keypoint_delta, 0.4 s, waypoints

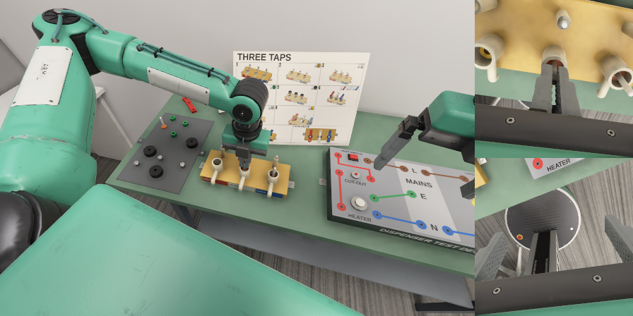R 286 257 166, 0 100 0, 90 0 -43, 110. L 21 454 335, 0 100 0, 97 0 -25, 5. Base. Head 25 52. Camera 544, 0 79 61, 100 0 0

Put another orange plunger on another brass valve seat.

R500500500 L500500500512500497489500503 B500500500
